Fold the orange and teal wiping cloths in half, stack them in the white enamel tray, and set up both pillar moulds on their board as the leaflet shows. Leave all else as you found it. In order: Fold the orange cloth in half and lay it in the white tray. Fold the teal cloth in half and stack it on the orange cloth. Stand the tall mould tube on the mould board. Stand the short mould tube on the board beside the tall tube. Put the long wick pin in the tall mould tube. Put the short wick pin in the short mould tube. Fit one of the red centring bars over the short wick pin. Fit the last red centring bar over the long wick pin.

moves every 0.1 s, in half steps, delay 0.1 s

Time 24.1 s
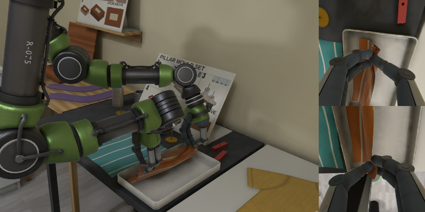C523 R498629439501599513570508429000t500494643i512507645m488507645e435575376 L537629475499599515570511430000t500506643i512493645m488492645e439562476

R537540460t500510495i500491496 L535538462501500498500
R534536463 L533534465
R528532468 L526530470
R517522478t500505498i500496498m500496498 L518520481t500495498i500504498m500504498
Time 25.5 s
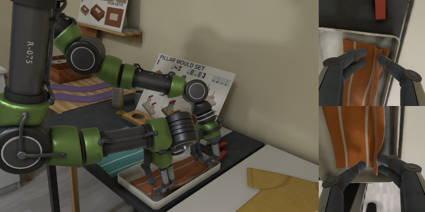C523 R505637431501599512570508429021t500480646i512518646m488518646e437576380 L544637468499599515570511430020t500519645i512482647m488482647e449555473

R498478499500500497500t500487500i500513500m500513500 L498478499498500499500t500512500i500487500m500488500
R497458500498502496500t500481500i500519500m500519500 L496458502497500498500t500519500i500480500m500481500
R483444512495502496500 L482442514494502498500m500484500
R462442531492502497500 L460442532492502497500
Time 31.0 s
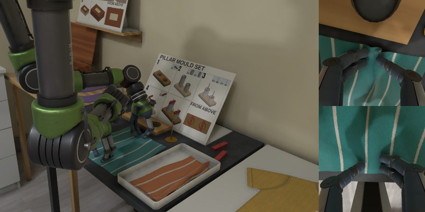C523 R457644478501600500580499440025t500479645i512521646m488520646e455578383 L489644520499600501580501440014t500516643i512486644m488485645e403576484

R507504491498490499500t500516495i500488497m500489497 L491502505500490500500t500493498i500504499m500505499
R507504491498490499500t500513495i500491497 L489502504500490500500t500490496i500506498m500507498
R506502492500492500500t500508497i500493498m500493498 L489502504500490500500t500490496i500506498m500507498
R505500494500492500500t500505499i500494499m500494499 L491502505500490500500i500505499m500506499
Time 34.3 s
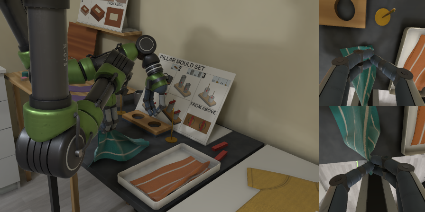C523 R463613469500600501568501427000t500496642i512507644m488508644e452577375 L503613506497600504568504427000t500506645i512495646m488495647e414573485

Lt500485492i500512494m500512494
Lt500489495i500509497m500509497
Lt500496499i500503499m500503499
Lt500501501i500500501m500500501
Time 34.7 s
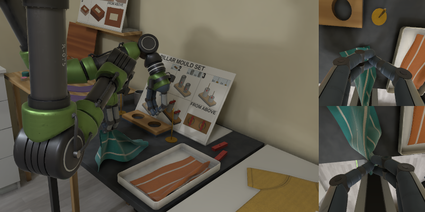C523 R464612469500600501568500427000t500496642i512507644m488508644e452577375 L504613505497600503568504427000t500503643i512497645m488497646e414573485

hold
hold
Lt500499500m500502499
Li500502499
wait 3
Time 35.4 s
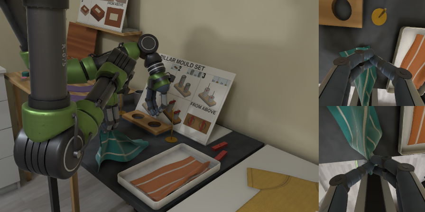C523 R464613469500600501568500427000t500496642i512507644m488508644e452577375 L504613505497600503568504427000t500504645i512496646m488496646e414573485

Lt500498499
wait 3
L489510494i500501499
L480524490t500506501i500494501m500494501
L472538483t500520502i500486501m500486501
L466544481498498499500t500524501i500473500m500474500
L465548480t500522500i500477500
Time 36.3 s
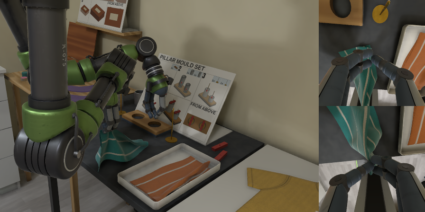C523 R464613469500600501568500427000t500496642i512507644m488508644e452577375 L501617504497600503568504427011t500516646i512488647m488488647e410575483

L463548479t500514499i500483499m500483499
L465550480498498499500i500492500m500491500
L465550480m500496500
L469544481498498499500i500499500
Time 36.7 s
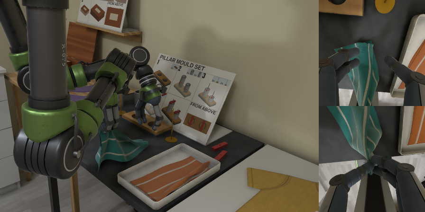C523 R464613469500600501568500427000t500496642i512507644m488508644e452577375 L495625501498600502569503428049t500533645i512468647m488468646e403576480

L471538482
L481524488
L488514493
hold
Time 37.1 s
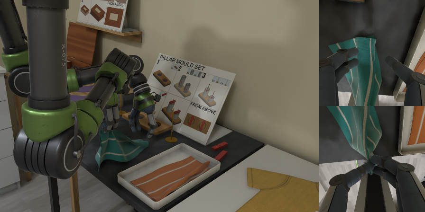C523 R464613469500600501568500427000t500496642i512507644m488508644e452577376 L491631498498600502570502428050t500534645i512467647m488467646e399577479

hold
hold
hold
L494512501502494501500
L492526501503488502500
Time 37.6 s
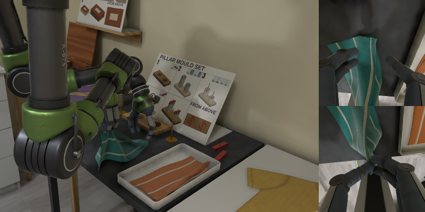C523 R464613469500600501568500427000t500496642i512507644m488508644e452577376 L491631498498600501570502428050t500534645i512467647m488467646e399577479

L489538504506484505500
L490540503506486505500
L492536501505488504500
L494532501
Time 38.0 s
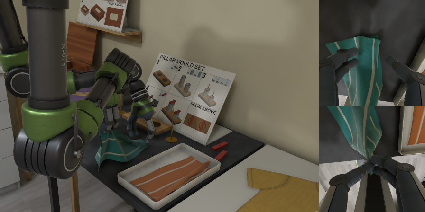C523 R464613469500600501568500427000t500496642i512507644m488508644e452577376 L490637499495600504575506434050t500534645i512467647m488467646e398577478

L497528500502496501500
L497524500
L498516499
hold
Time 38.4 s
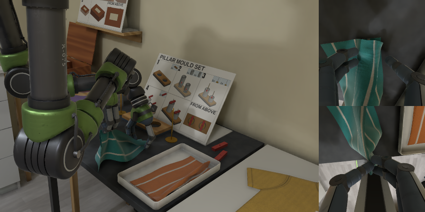C523 R464613469500600500568500427000t500496642i512507644m488508644e452577376 L489642499494600505576507436050t500534645i512467647m488467646e398577478

hold
hold
hold
L496498502t500499500i500502500m500502500
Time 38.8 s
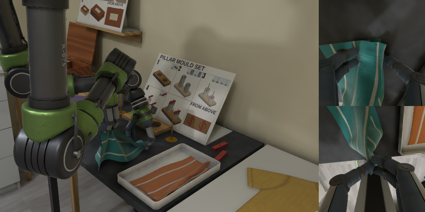C523 R464613469500600501568500427000t500496642i512507644m488508644e452577376 L489642499494600505576507436050t500534645i512467647m488467646e398577478

Lt500497500
L495500503t500492499i500506499m500506499
L495500503t500495500i500505500m500505500
L493500505t500499500i500501500m500501500
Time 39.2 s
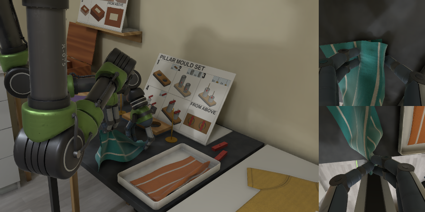C523 R464613469500600500568500427000t500496642i512507644m488508644e452577376 L489642499495600505576507436040t500528645i512472646m488472646e398577478

L493498505t500494499i500505500m500505500
Lt500487497i500510498m500510498
L494496501t500484495i500513497m500513497
Lt500486496i500512497m500512497
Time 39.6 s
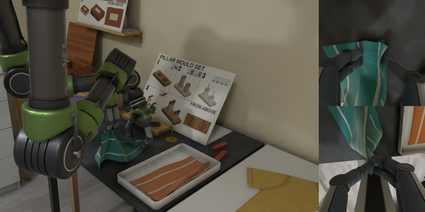C523 R464613469500600500568500427000t500496642i512507644m488508644e452577376 L488642500495600505576507436021t500518642i512480645m488480645e397577478

L498494499t500490497i500509498m500509498
L502494497t500494499i500507499m500507499
L502492497t500495499i500506499m500505499
L502494497t500497500i500504500m500504500
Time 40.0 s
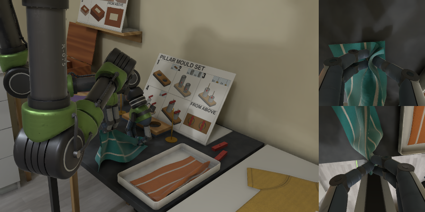C523 R464613469500600501568500427000t500496642i512507644m488508644e452577376 L488642500494600505576507436001t500508640i512489643m488489643e397577478

L501494496t500497500i500504500m500504500
L501496496t500496500m500505500
L501496496i500504499
Lt500497500i500503500m500503500
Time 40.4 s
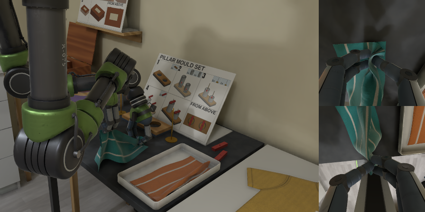C523 R464613469500600501568500427000t500496642i512507644m488508644e452577376 L488641499494600505576507436000t500508642i512490644m488491644e397577478

Lt500499501i500502500m500502500
Lt500500501i500501500m500501500
Li500501500
L501500498t500498500i500502500m500503500
Lt500493497i500506498m500506498
Lt500490496i500509497m500509497
L500498497t500490495m500509496
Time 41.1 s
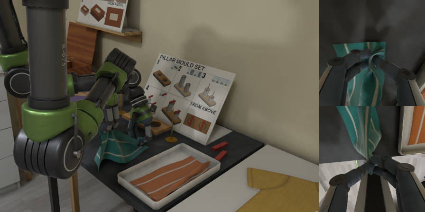C523 R464613469500600501568500427000t500496642i512507644m488508644e452577376 L489641499494600505576507436000t500507643i512491645m488491645e398577478

Li500509497
L502492501t500490495m500510496
L505486507
L510478510498502499500
L513472513
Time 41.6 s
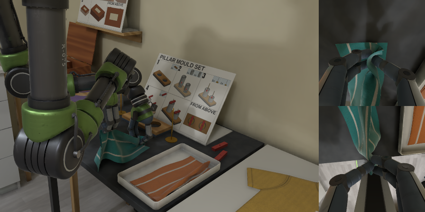C523 R464613469500600501568500427000t500496642i512507644m488508644e452577376 L490639500495600505576507436000t500507643i512492645m488492645e399577478

L516464515498502499500i500509496
L518456516498502499500
L521444519498502496500
L521436519498504496500
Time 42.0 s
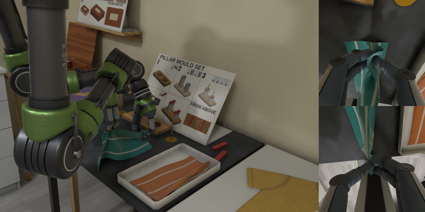C523 R464613469500600501568500427000t500496642i512507644m488508644e452577376 L493633503496600504576506435000t500507643i512492645m488492645e402577480

L520430516498504496500
L519428515497504498500
L517428511497504498500
L512432507
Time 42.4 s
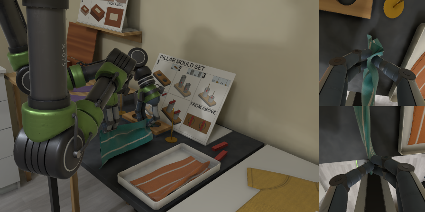C523 R464613469500600501568500427000t500496642i512507644m488508644e452577376 L496622505498600502574503433000t500507643i512492645m488492645e406576482

L509440505497502498500
L504450501
L502468501498502499500
hold
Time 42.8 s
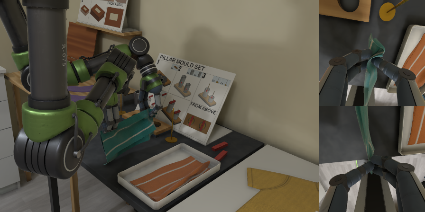C523 R464613469500600501568500427000t500496642i512507644m488508644e452577375 L498613506499600501573501432000t500507643i512492645m488492645e408575483

hold
L498498499
hold
hold
